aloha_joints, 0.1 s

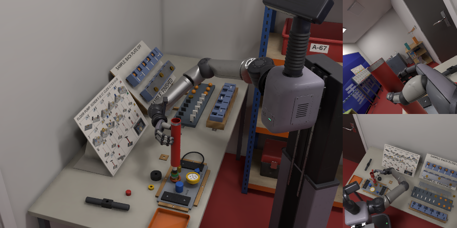R joints 64 63 87 81 0 -68 -30, 437 -131 233, -57 82 -5, 82 57 -1, 33, tips 12 12 105, 17 57 105, 3 58 105, -10 58 102. Torso joints 828. Base. Camera 814 1074 1126, -25 -81 -53, -96 29 0
[1.113, 1.097, 1.519, 1.420, 0.002, -1.187, -0.522, 0.41, 0.012, 0.012, 0.105, 0.017, 0.057, 0.105, 0.003, 0.058, 0.105, -0.010, 0.058, 0.102, 0.828, 0.000, 0.000, 0.000]

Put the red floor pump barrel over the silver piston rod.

[1.065, 1.045, 1.505, 1.341, 0.014, -1.211, -0.585, 0.23, 0.012, 0.021, 0.104, 0.017, 0.053, 0.104, 0.003, 0.054, 0.104, -0.010, 0.056, 0.101, 0.828, 0.000, 0.000, 0.000]
